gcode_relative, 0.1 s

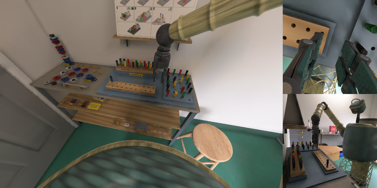R 610 36 128, 1 1 -100, 5 -100 -1, 33. Base. Camera 127 19 487, 66 17 -73, 25 -97 0

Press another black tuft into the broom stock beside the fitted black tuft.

G91 G1 X1.3 Y-16.7 Z-3.4
